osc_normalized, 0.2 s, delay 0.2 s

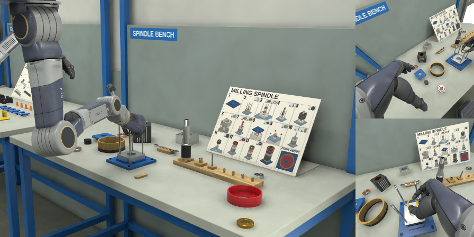R 515 -64 978, 31 64 -70, 90 -44 0, 9, tips 15 30 124, 15 62 125, 7 45 64, -10 43 57, -21 41 52. L 462 350 1154, -8 -33 -94, -97 25 0, 96, tips 15 12 123, 21 -106 124, 4 -106 125, -13 -107 122, -28 -104 102. Base. Camera -472 -1266 1382, 70 68 -22, 70 -72 1

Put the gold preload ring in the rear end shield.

[0.007, 0.012, -0.158, 0.000, 0.000, 0.000, 1.00, 0.000, 0.000, 0.000, 0.000, 0.000, 0.000, 0.000, 0.000, 0.000, 0.000, 0.000, 0.000, 0.000, 0.000, 0.000, 0.000, 0.000, 0.000, 0.000, 0.000, 0.000, -1.00, 0.000, 0.000, 0.000, 0.000, 0.000, 0.000, 0.000, 0.000, 0.000, 0.000, 0.000, 0.000, 0.000, 0.000, 0.000, 0.000, 0.000, 0.000]
